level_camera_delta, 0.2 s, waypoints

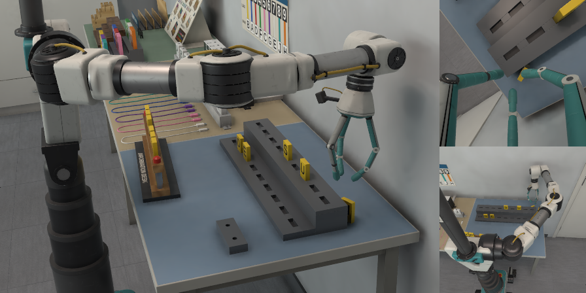R 248 683 1295, -16 98 -13, 77 21 60, 33, tips 0 -24 199, 20 12 199, -19 11 199. Base. Camera 813, -3 42 91, 100 6 0

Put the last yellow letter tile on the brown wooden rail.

R501514500500500500501t500500500i500499499m500500500 B500500500
